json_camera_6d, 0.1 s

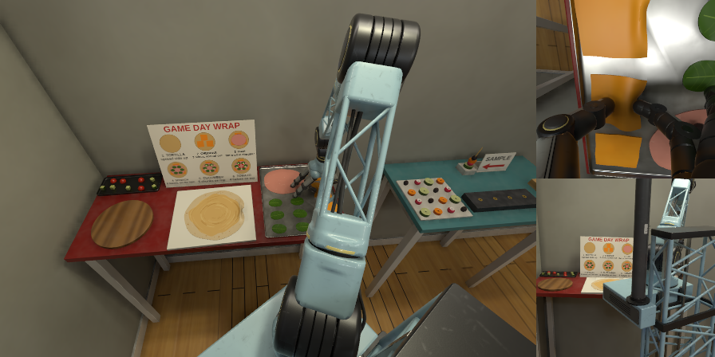R 226 44 1104, 4 70 71, -99 9 -4, 24, tips 0 -27 174, 30 112 167, 0 20 175, -30 112 168. Base. Camera 839, 0 -71 -71
{"arm": {"position": [0.226, 0.044, 1.104], "rotation": [0.095, 0.708, -0.700, -0.995, 0.093, -0.040], "gripper": 0.024, "thumb": [0.000, -0.027, 0.174], "index": [0.030, 0.112, 0.167], "middle": [0.000, 0.020, 0.175], "ring": [-0.030, 0.112, 0.168]}, "base": [0.000, 0.000, 0.000]}

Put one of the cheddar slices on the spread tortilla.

{"arm": {"position": [0.227, 0.045, 1.106], "rotation": [0.098, 0.707, -0.701, -0.995, 0.090, -0.048], "gripper": 0.006, "thumb": [0.000, -0.021, 0.174], "index": [0.030, 0.104, 0.172], "middle": [0.000, 0.017, 0.175], "ring": [-0.030, 0.108, 0.170]}, "base": [0.000, 0.000, 0.000]}
